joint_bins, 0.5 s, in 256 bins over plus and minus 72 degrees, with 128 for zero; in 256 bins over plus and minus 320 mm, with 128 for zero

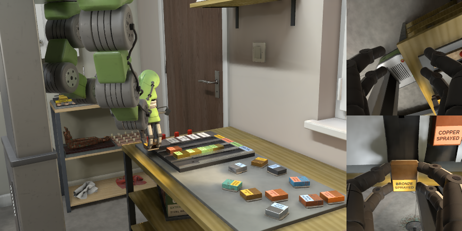R joints -54 17 24 67 127 139 -84, 366 201 61, -1 0 -100, -8 -100 0, 34, tips 19 -25 146, 18 26 146, -18 25 146, -18 -25 146. L joints 42 -29 83 59 119 149 -135, 358 444 132, 0 0 -100, 84 -54 0, 58, tips 18 38 147, 18 -37 147, -18 -37 147, -18 36 147. Torso joints 729. Base. Camera -228 -1062 498, 47 85 -23, 87 -49 -4

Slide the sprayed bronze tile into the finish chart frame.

129 131 124 126 133 122 130 39 128 128 128 128 128 128 128 128 128 128 128 128 128 128 128 128 128 128 128 118 128 128 128 128 128 128 128 128 128 128 128 128 128 128 128 128
